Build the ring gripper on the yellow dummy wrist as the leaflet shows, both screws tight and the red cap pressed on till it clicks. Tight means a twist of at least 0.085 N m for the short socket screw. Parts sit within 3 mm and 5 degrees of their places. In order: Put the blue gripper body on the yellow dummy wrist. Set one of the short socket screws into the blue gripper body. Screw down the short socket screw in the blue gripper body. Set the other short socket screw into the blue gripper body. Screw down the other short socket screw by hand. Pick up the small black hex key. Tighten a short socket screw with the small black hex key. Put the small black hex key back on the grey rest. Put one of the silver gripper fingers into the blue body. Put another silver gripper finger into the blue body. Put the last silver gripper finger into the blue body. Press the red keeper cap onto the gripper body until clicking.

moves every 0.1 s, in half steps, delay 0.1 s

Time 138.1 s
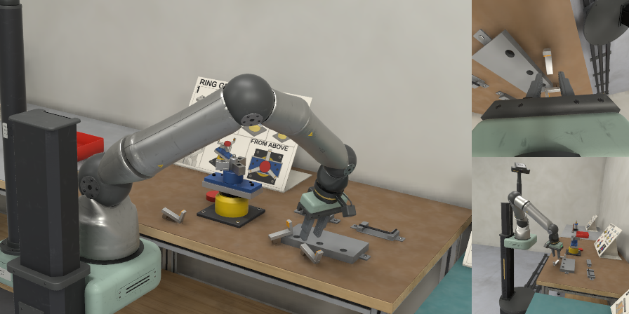C519 R555695676481594527418500443032e512593605

R496538512
R494538511
R492530509
R497520507
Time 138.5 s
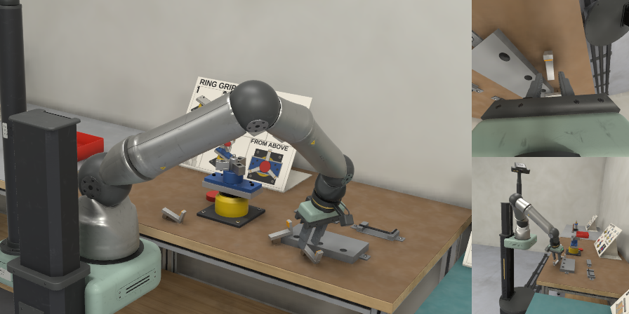C519 R554702678481594527418500443032e514596607

R497510503
R499504502
R500502500
hold
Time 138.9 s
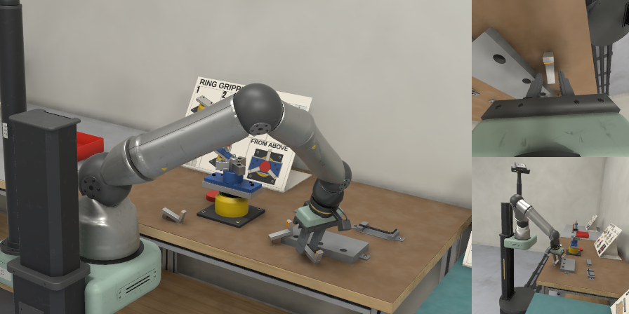C519 R553705679481594527418500443032e515597608

R500500500500500500468
hold
hold
hold
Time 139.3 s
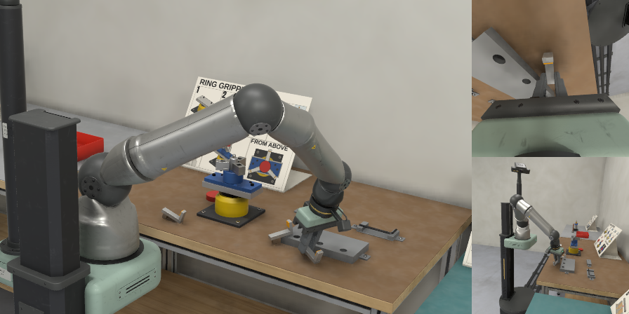C519 R553705679481594527418500443015e515597608

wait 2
R500478500
R497456503
R482436522497502497500
R466426545493502497500e466442532
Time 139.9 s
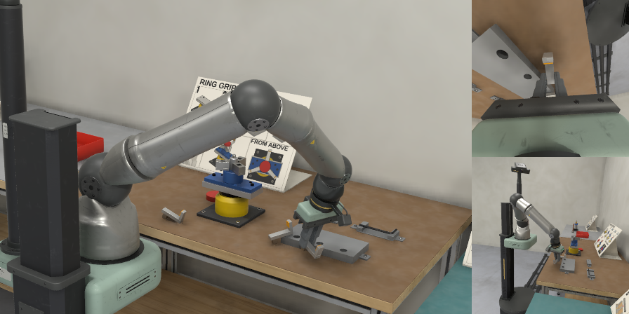C519 R552699679481594527418500443015e512591609

R453426562489502494500e464438548
R446436570489504494500
R441440576488506496500
R440444578488506496500
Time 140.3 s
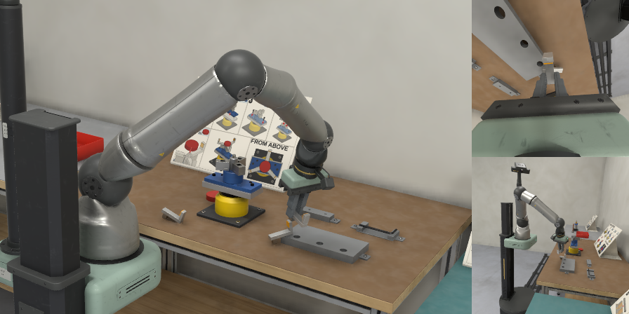C519 R542683694486597520416499445015e503578621

R441446576488504493500
R442444579488504493500
R440444580488504493500
R440448578489504494500
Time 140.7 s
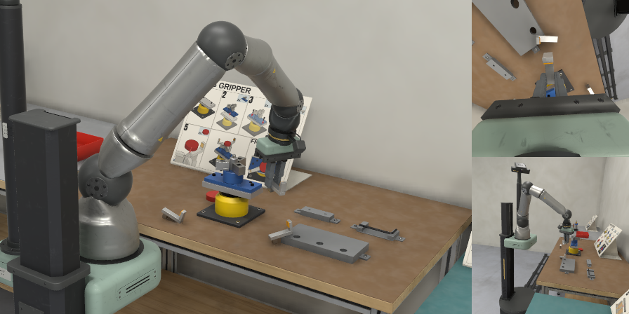C519 R530673709491599512414499448015e496571633

R440450578489504494500
R443456577488506493500e476494558
R449474567491504492500e487502554
R457494553492502494500
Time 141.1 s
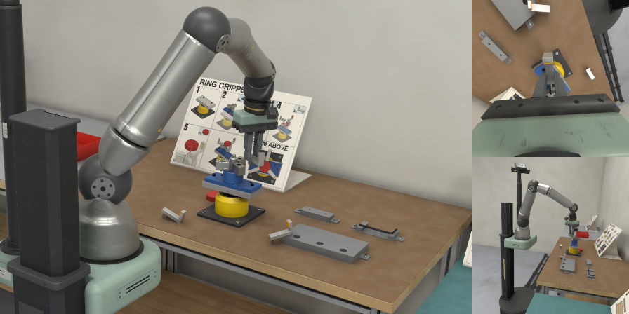C519 R515661728498600503412499452015e488567649

R475510531495502496500
R490516515
R499514502
R500508500
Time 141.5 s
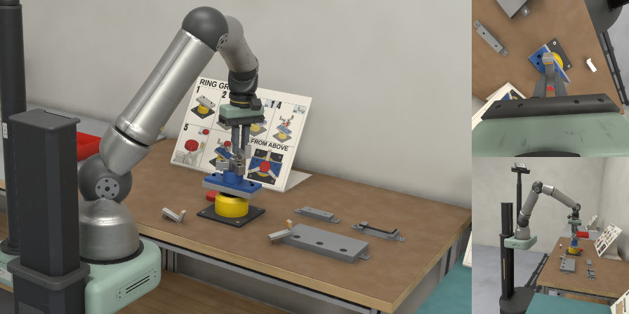C519 R511662734500600500412500453015e488568654

R500504500
hold
hold
hold
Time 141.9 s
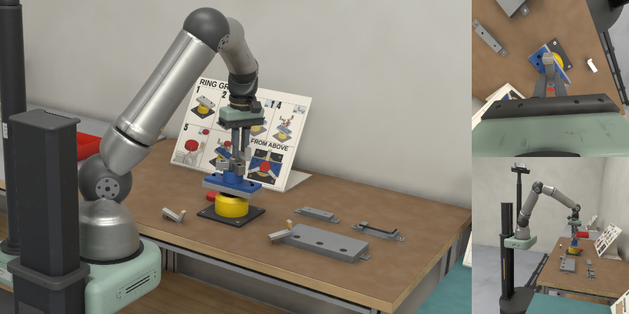C519 R511664734500600500412500453015e489568654

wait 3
R500502500
R501506498
R501510498
R501512498
R500510500
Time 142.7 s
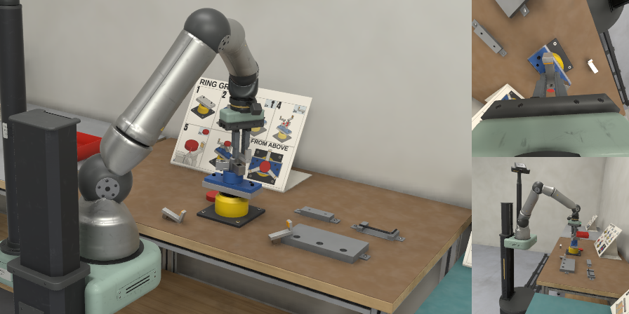C519 R511666734500600500412500453015e489569654

R500510500
R500510500
R500510500
R500510500
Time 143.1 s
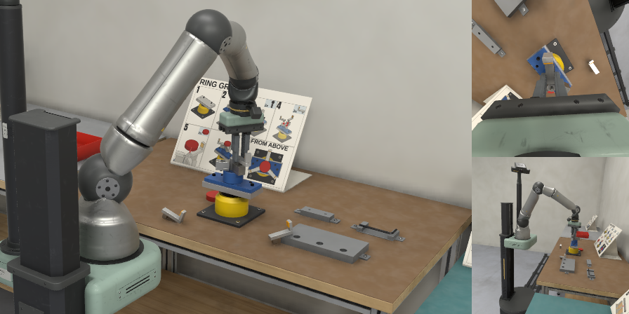C519 R511668734500600500412500453015e490570655

R500510500
R500510500
R500510500
R500510500
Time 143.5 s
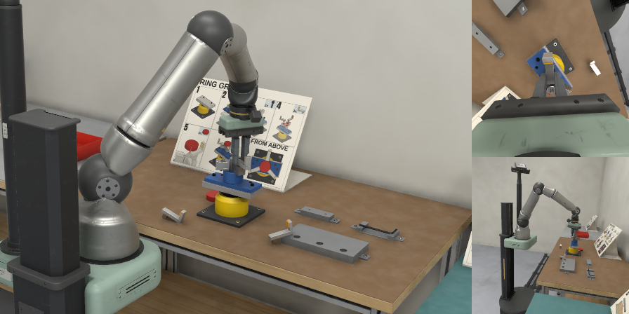C519 R511670734500600500412500453015e491570655

R500508500
hold
R500500500
hold
hold
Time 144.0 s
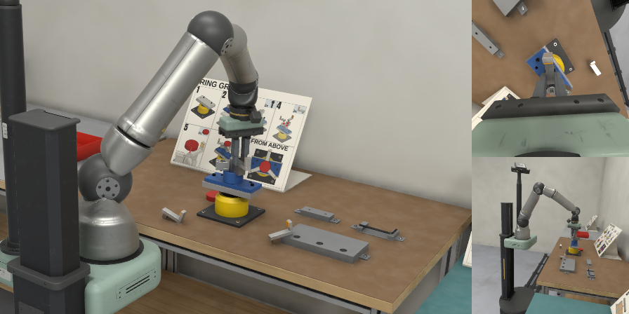C519 R511670734500600500412500453015e491570655

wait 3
R500500500500500500510
R500500500500500500509
hold
hold
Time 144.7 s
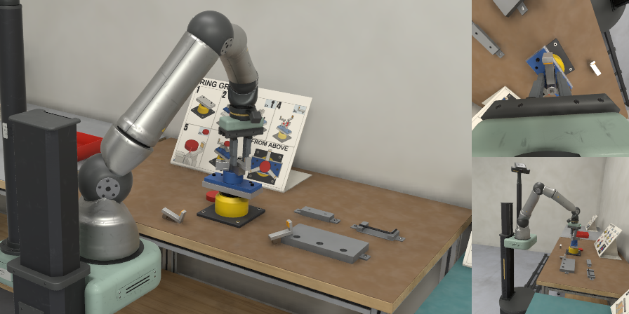C519 R511670734500600500412500453024e491570655

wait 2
R500482500
R500460500
R500436500
R500420500
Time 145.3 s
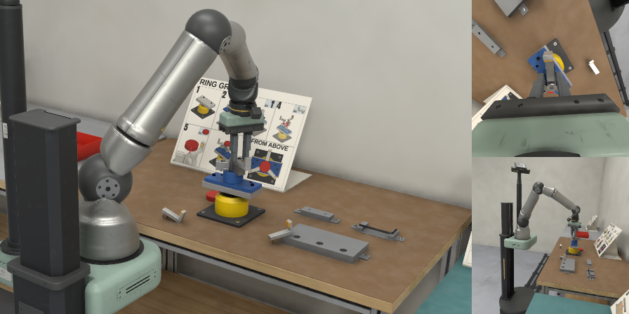C519 R511666734500600500412500453024e489569654

R503404497500504500500
R506400489500512500508
R514428473500534497500
R522464456501554496500
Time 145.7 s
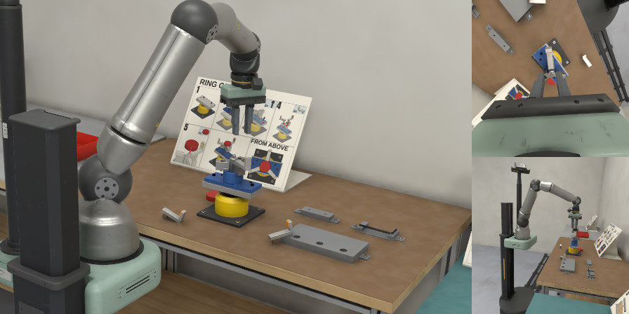C519 R512644732501600501408501460032e479562649

R529510449504562495500e470482473
R530548447504564495500
R531572445505566497500
R528580446505566497500
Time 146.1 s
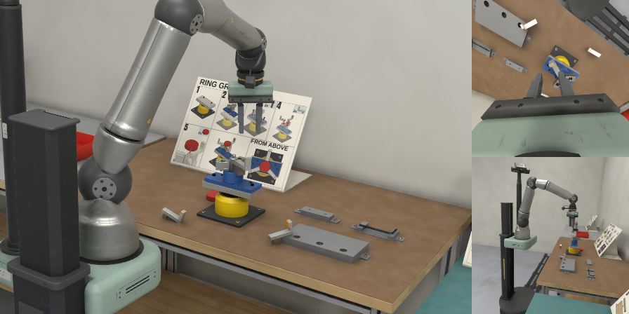C519 R517646722504600502400504500032e474559645

R528584446505566497500
R530586447507564495500
R528584446508564496500
R528584446510564498500
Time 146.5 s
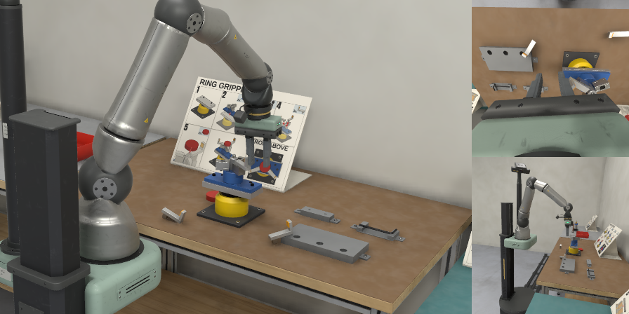C519 R524665710508600503413506549032e475559645

R529586449510564498500
R526584452507560498500
R521570461507548498500
R515554471507534498500
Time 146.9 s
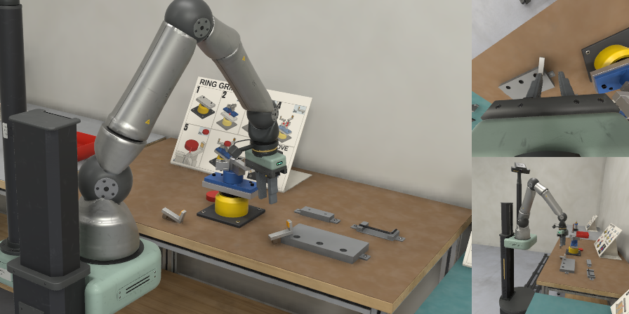C519 R531686698512599505450502586032e482563648

R509536482504520498500e521512506
R506522492500510500500e515510504
R504512498e509506505
R500506500500502500500
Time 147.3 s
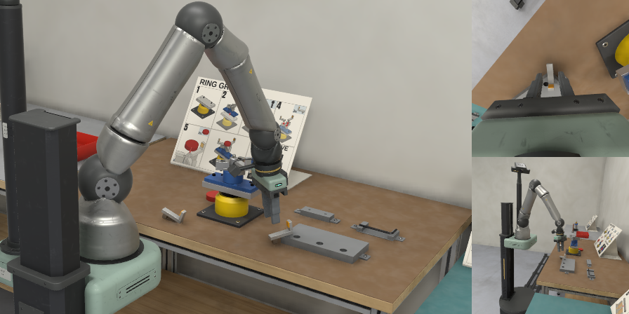C519 R533693694513599506462500593032e486565649

hold
R500502500
hold
hold
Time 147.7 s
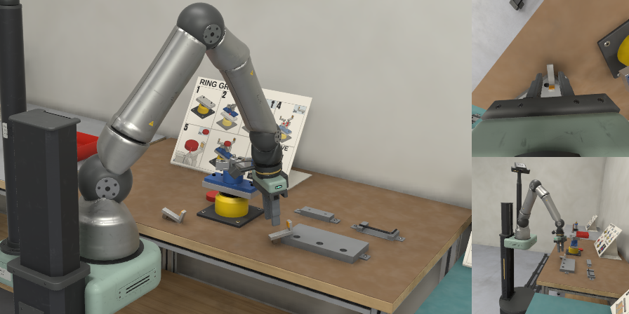C519 R533694694514599506463500593032e486566649

hold
R503514503
R506532502
R507542503
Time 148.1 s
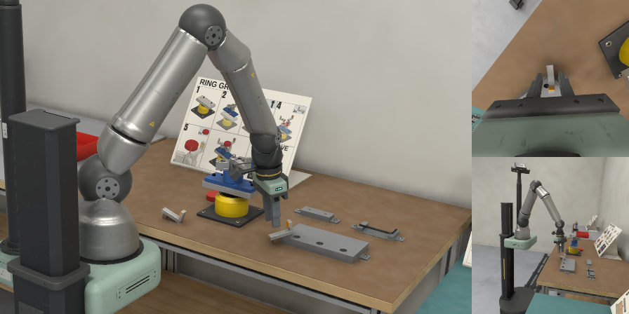C519 R533697695514599506463500593032e488567651

R506540502
R504530501
R502520501
R502510501
